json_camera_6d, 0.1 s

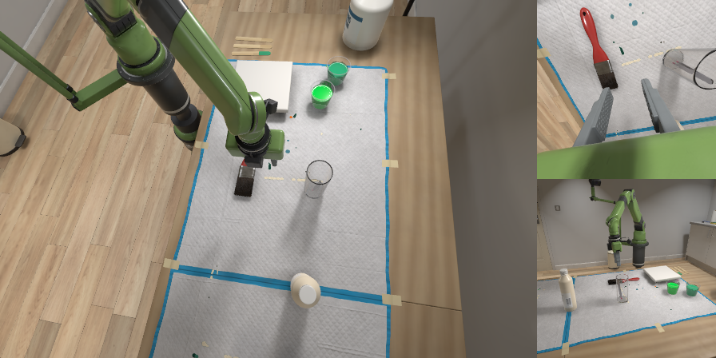R -13 -44 597, 10 23 97, 99 9 -13, 47. Camera 1466, -8 -32 -94
{"arm": {"position": [-0.013, -0.044, 0.597], "rotation": [0.116, -0.968, 0.222, 0.988, 0.090, -0.125], "gripper": 0.047}}

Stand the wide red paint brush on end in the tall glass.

{"arm": {"position": [-0.055, -0.037, 0.646], "rotation": [0.114, -0.987, 0.110, 0.988, 0.101, -0.117], "gripper": 0.080}}
